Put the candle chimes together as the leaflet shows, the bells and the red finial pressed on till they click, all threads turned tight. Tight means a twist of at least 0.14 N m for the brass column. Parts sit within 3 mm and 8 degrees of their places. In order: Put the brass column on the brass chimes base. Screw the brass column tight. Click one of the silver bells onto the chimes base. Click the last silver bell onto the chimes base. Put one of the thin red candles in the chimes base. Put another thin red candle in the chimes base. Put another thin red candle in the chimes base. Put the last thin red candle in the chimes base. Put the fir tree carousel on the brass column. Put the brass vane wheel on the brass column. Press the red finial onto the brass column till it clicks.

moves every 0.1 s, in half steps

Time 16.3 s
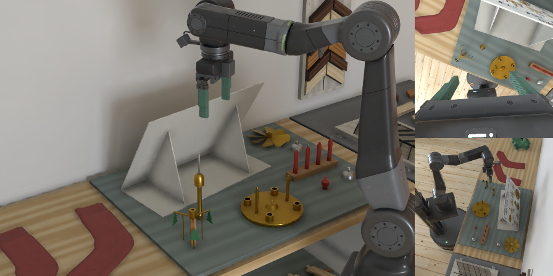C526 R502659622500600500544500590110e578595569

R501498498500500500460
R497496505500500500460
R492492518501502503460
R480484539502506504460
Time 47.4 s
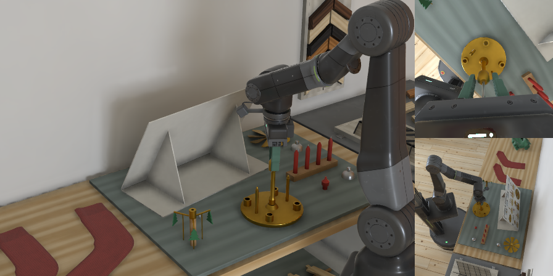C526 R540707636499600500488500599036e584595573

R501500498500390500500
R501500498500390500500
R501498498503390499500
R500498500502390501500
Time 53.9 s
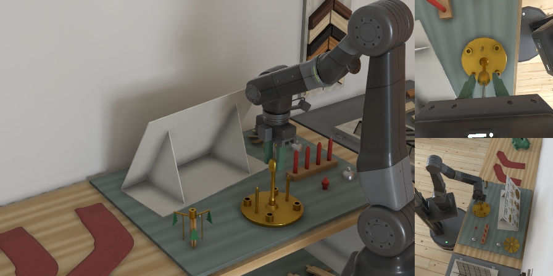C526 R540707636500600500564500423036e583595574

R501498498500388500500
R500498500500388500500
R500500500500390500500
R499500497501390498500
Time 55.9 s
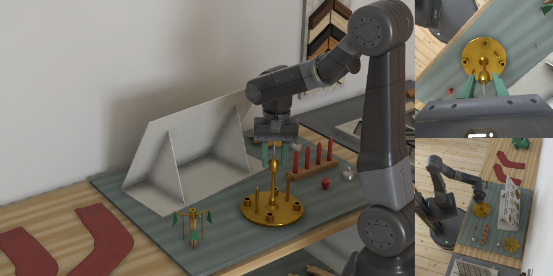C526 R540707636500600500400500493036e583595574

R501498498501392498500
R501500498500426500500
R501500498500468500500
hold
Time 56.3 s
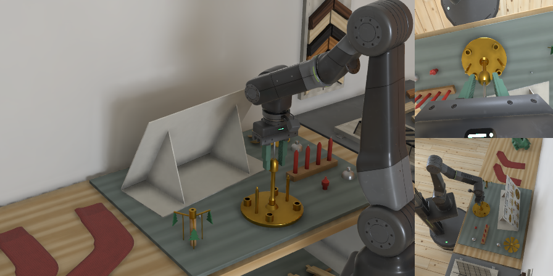C526 R540707636500600500413500451036e583595574

hold
R501498498502502501464
hold
R500500500500500500500
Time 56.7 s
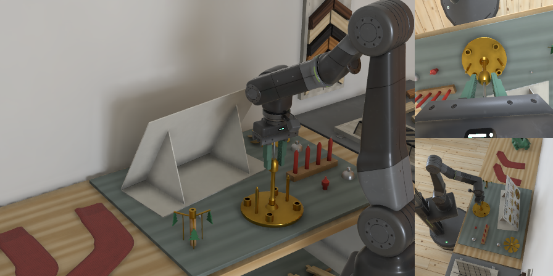C526 R540707635500600500413500452025e584595573

R500500500
R502500501500502500500
R500500500500534500500
R500500500500572500500
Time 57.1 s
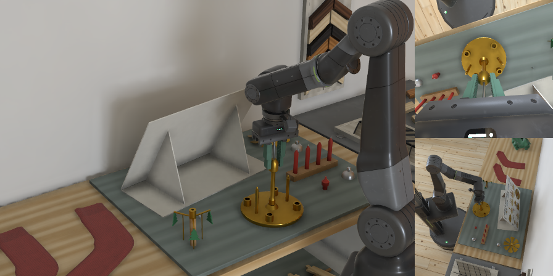C526 R540707635500600500406500467025e583595574

R502500501500594500500
R502500501500598500500
R502500501500598500500
R502500501500600500500
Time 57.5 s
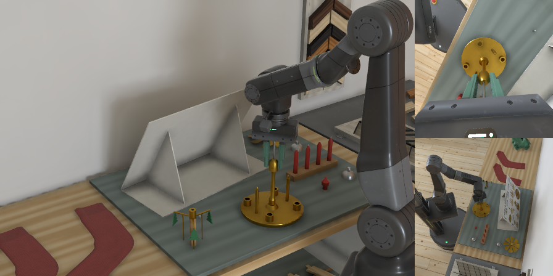C526 R540707635500600500407500537025e583595574

R502500501500600500500
R503500499500598500500
R503500499500598500500
R503500499500600500500
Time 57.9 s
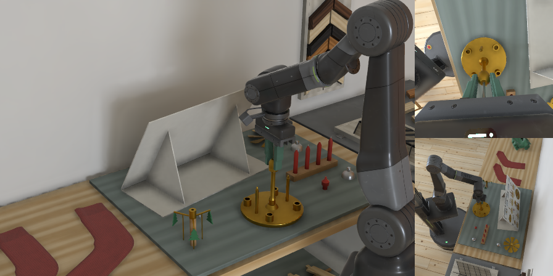C526 R540707636500600500456500590025e583595574

R503500499500600500500
R503500499500600500500
R503500499500598500500
R503500499500598500500
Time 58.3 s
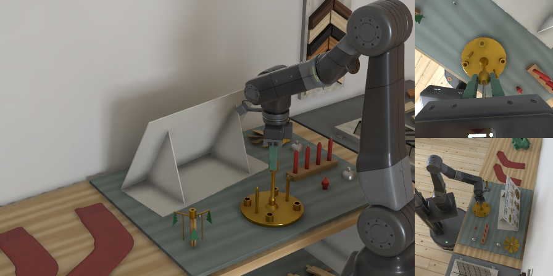C526 R540707636500600500527500596025e583595574

R503502499500600500500
R503502499500598500500
R503502499500580500500
R503500499500556500500
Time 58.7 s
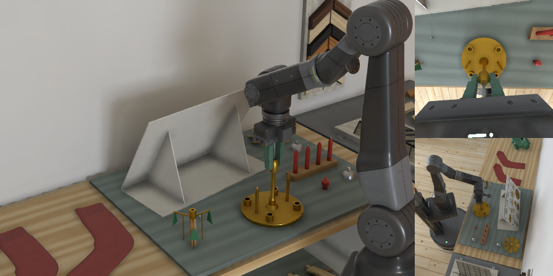C526 R540707636500600500579500562025e583595574

R504500498500544500500
R504500498500542500500
R504500498500542500500
R501500498500542500500
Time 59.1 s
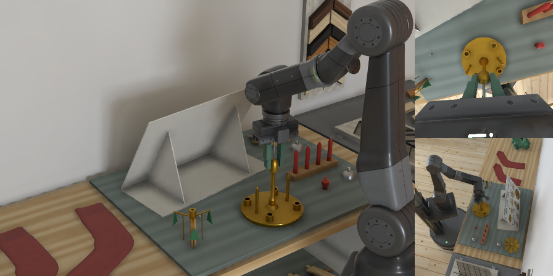C526 R540707635500600500593500536025e583595574

R502500501500542500500
R502500501500540500500
R503500499500528500500
hold
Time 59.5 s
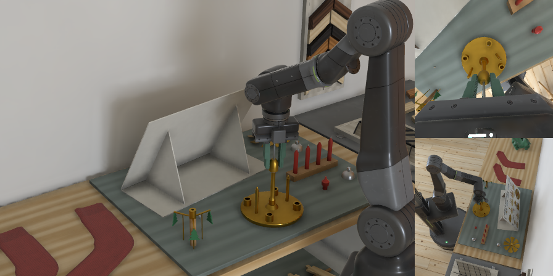C526 R540707636500600500599500514025e583595574

hold
R503500499500502500514
hold
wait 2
R500500500
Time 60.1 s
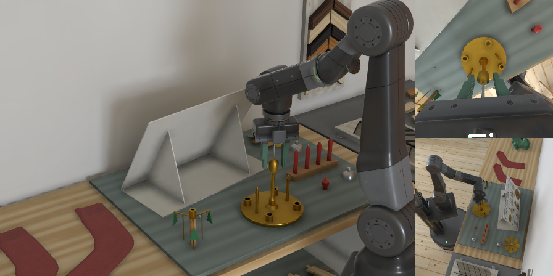C526 R540707636500600500599500513039e583595574

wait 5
R501500498
hold
R499500497
hold
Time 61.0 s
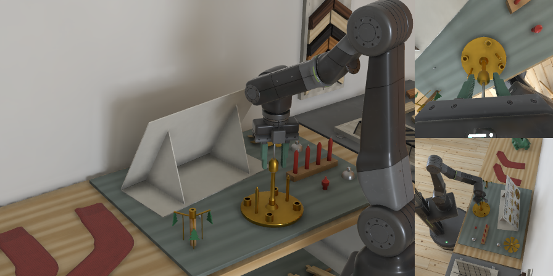C526 R540708636500600500599500513039e583595574

hold
R500470500
R501444503
R503442518
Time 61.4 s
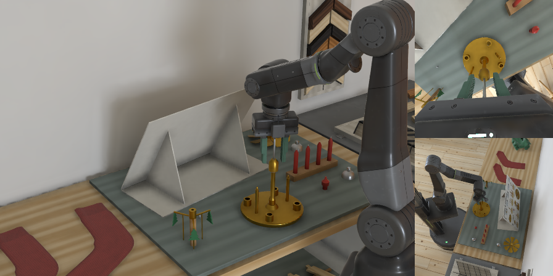C526 R540702636500600500599500513039e586594572

R506458541
R512478572
R520492593500502500500
R532506600
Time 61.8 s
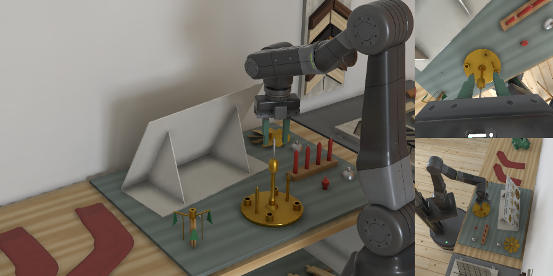C526 R542696650500600499599500512039e583596578

R540514598
R552520590503502499500
R563526583
R573532570
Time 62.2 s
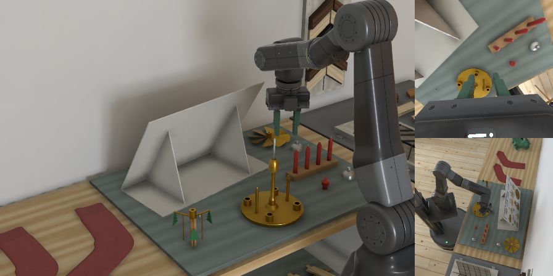C526 R553700669500600500599500511039e580599591

R580534561501502498500
R586536548501504498500
R590540536
R595544523
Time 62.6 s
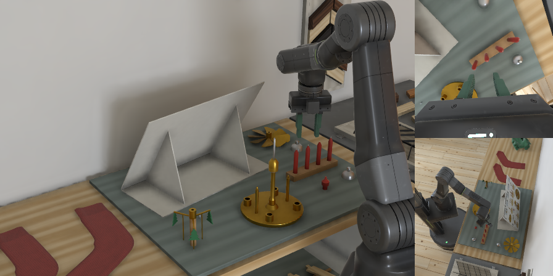C526 R571708681500600500600500509039e583603602

R596544514502502501500
R595546504
R593550496501502498500
R582554490
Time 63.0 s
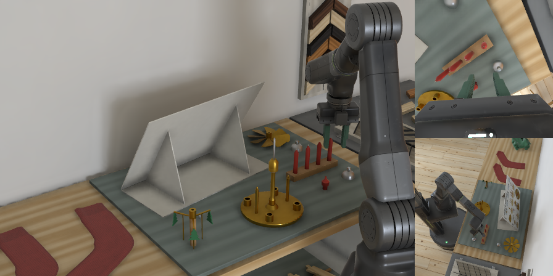C526 R591719683499600500600501508039e589605608

R565554487
R538544490
R513532494
R501516498
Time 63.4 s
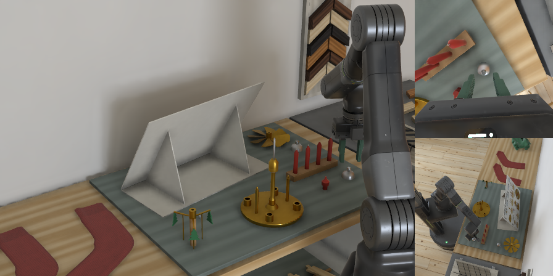C526 R600729681500600500600500508039e592607613

R498504499
hold
hold
R499512497
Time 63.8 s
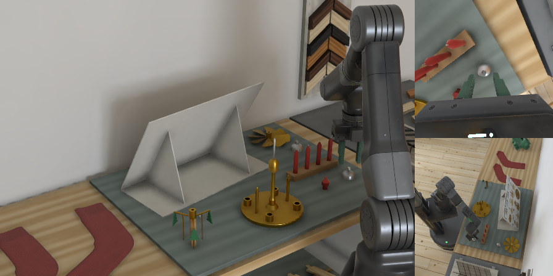C526 R600729681500600500600500508039e592608614

R499524497
R499530497
R499526497500502500500
R499516497
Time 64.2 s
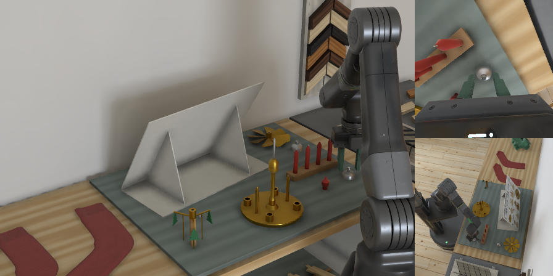C526 R600736681500600500600500507039e591610617

hold
hold
hold
R501498498500500500460
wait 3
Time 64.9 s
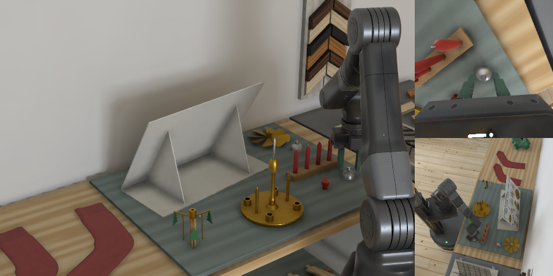C526 R600736681500600500600500507031e591610618

hold
hold
hold
hold
R499494497
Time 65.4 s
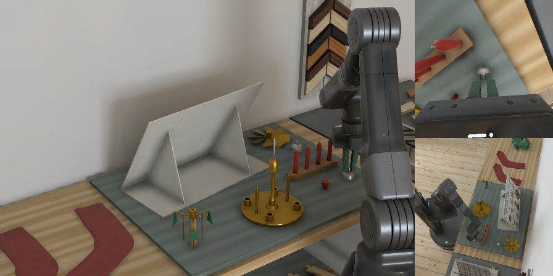C526 R600736681500600500600500507010e591610618

R499482497
R491462492500502500500
R476440481500506500500
R459428467500510500500
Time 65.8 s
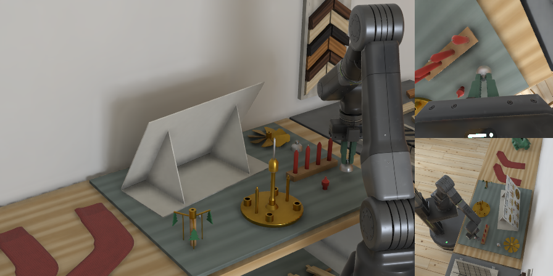C526 R597726679500600500600500504010e591607612

R444430453500512500500
R434438447500514500500
R428446444500516500500
R426452441499520502500
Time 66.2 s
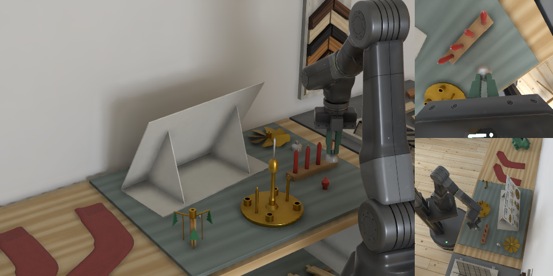C526 R583714668501600500600499493010e588600596

R424456440499522502500
R422462439499520502500
R419468436499518502500
R417476435499518502500
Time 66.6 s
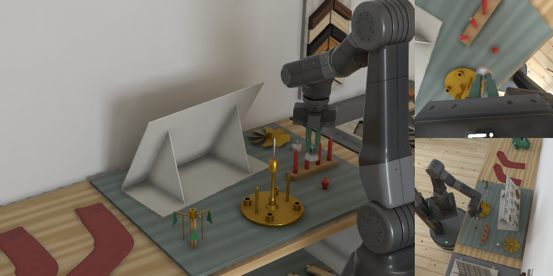C526 R566706655500600500598500478010e587596582

R417484435500516500500
R426500441500514500500
R441518454499510502500
R463530472499506502500
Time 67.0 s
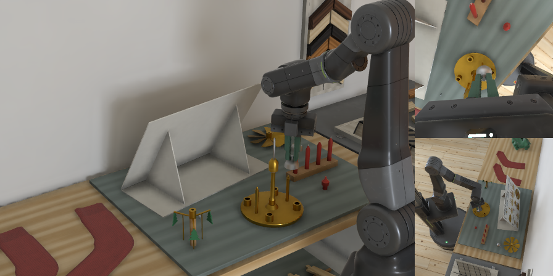C526 R552707644500600500595500469010e586595576

R484534488
R498526496
hold
hold
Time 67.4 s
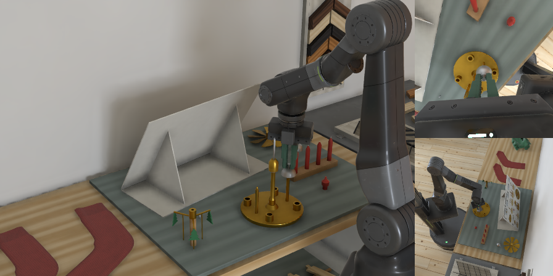C526 R551712643500600500595500469010e583596578

hold
R500504500
R500508500
R500508500
R500508500
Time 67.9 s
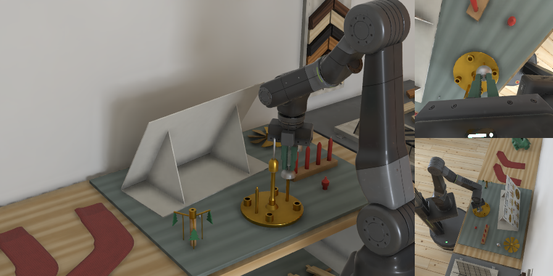C526 R551713643500600500595500469010e583596579

R500510500
R501514498
R501514498
R499514497
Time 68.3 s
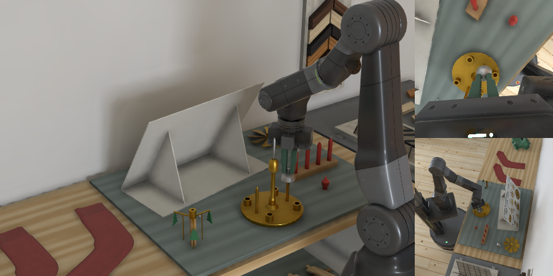C526 R551716643500600500595500469010e581596580

R498514499
R500514500
R500518500
R500524500
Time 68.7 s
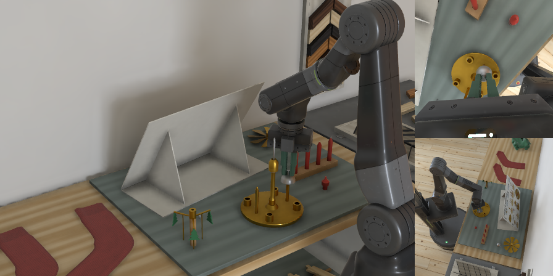C526 R551718643500600500595500469011e580597581

hold
hold
R498510499
R498502499
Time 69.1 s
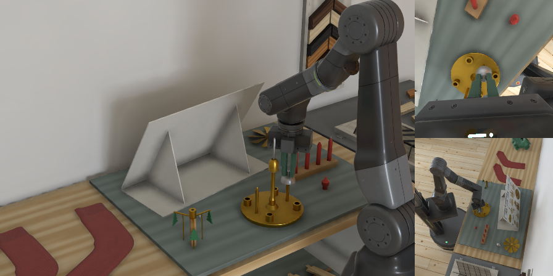C526 R551718643500600500595500469010e580597582

R500498500
R500494500
hold
hold
R501498498
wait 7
R501500498500500500519
hold
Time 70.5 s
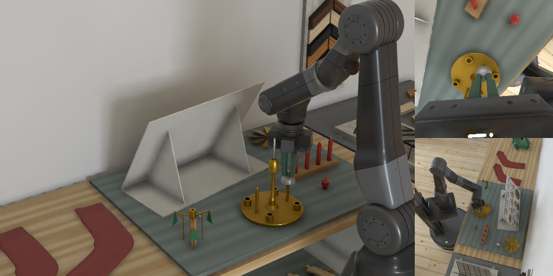C526 R551718643500600500595500469010e581597581

hold
hold
hold
hold
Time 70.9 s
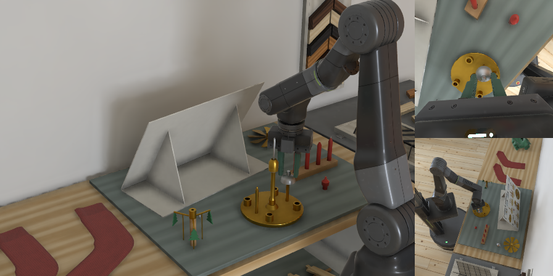C526 R551718643500600500595500469029e581597581

R500494500
R500480500
R500464504
R504454521500496500500
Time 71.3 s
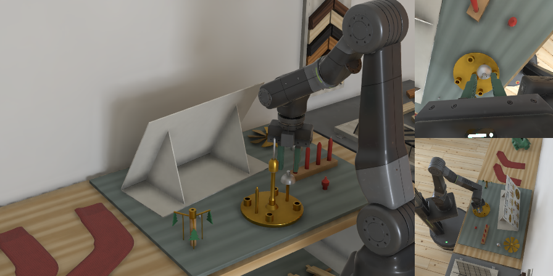C526 R551713644500600500595500469029e582596579

R511456545500490500500
R517468577500484500500
R520482600500478500500
R522496610500474500500
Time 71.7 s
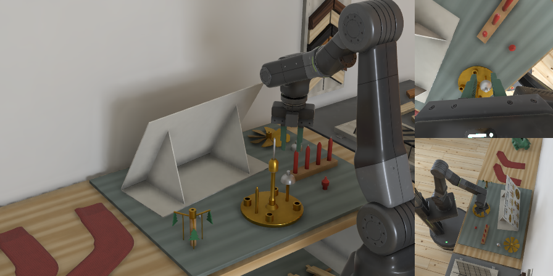C526 R554707662500600500598500482029e581598586

R523504611500472500500
R524508609501468498500
R523512608501466498500
R523516608502464501500
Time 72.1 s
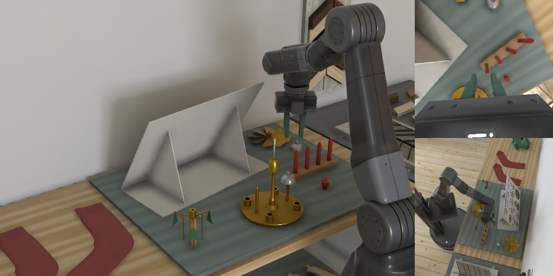C526 R559709686500600499600500506029e577605604

R524520606502464501500
R522524605503466499500
R523528604501468498500
R522534601500472500500
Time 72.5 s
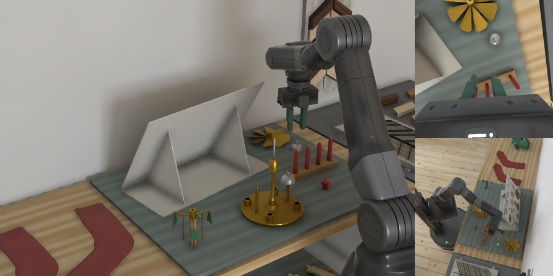C526 R564715709500600499595500531029e576616623

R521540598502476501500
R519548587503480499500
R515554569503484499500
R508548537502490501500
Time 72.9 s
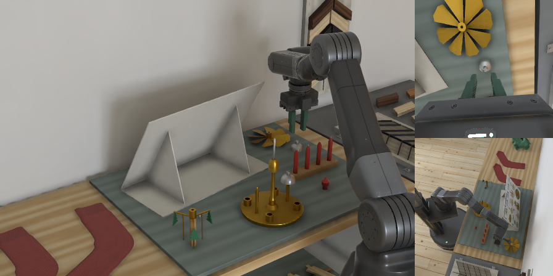C526 R568726726500600499590500544029e575631639

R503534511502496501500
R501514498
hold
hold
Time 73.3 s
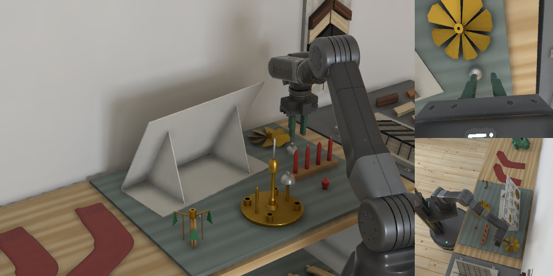C526 R568729727500600500590500545029e575634641

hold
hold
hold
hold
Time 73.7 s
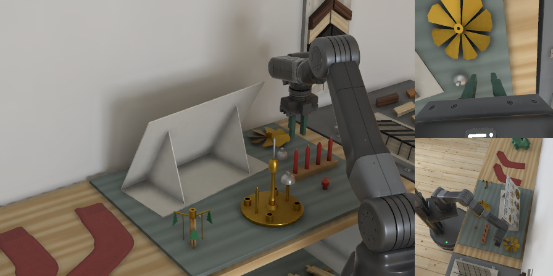C526 R568729727500600500590500544029e575634641

hold
R494490487503500502500
R487482474508502502500
R479470457517506507500
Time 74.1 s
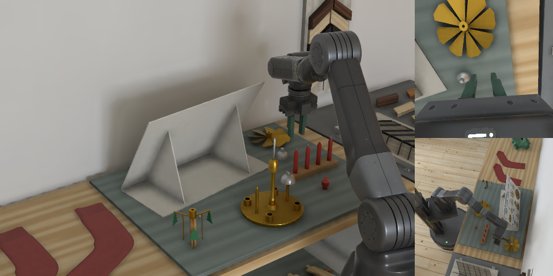C526 R566727723498600504590500543029e575630638

R471466446523510511500
R466466443530512513500
R464478447530512513500
R467504462524510510500
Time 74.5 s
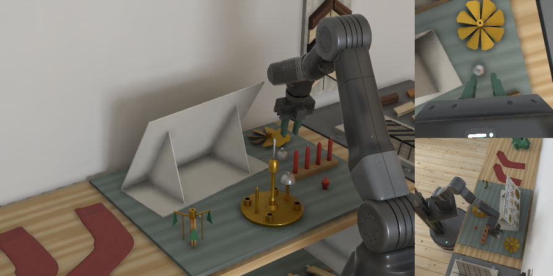C526 R558722712490596525593500536029e575616622

R473526479518508508500
R482534494511504504500
R492528502506502501500
R498516503
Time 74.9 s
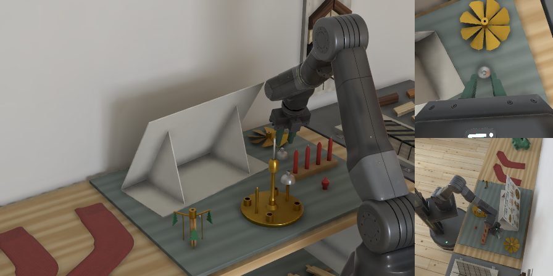C526 R555728712489594532594500533029e573615621

hold
R501498498
hold
R498500499
R499510502
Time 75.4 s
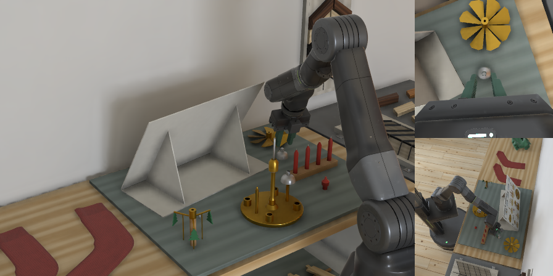C526 R555729712489594532594500533029e573616621

R499522506502500501500
R498528508
R496526507
R498514503
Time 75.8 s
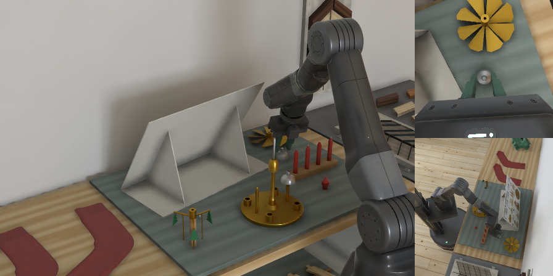C526 R554735714489594532594500533029e572619625

R500502500
hold
hold
R501498498500498500470
hold
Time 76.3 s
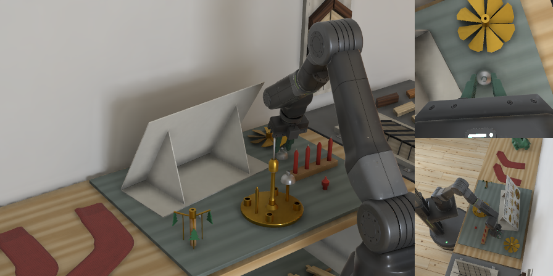C526 R554735714488594532594500534029e572619625

R501498498500500500500
hold
hold
hold
R499492497
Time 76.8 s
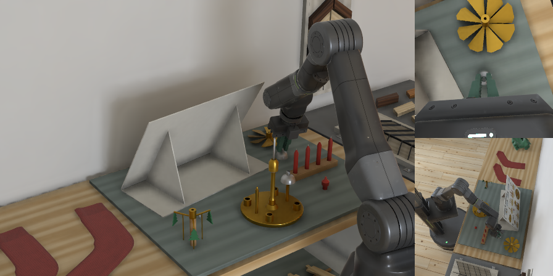C526 R554735714488594532594500533010e572619625

R499482497
R493462489
R478442474500502500500
R464430454500506500500
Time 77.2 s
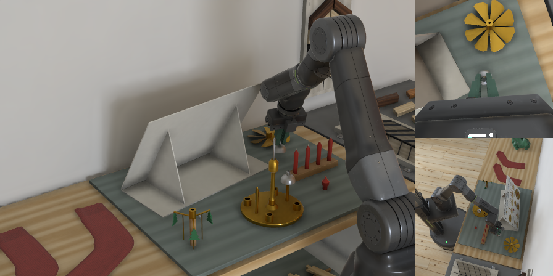C526 R551726711489594533595500532010e572616621

R452430435500506500500
R449436421500506500500
R447442416500508500500
R452448412500508500500
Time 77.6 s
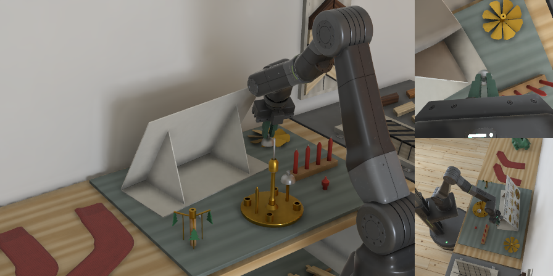C526 R540713694491594533596500527010e571607605

R455450407500510500500
R461454401499510502500
R465458396499510502500
R469462394500510500500
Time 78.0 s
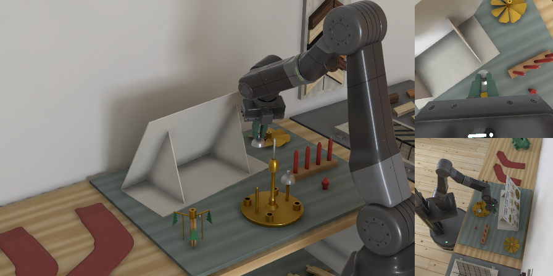C526 R532704673493594534598500519010e574600588

R473466392498510499500
R478472390497510501500
R486480390497508501500
R492490387500508500500
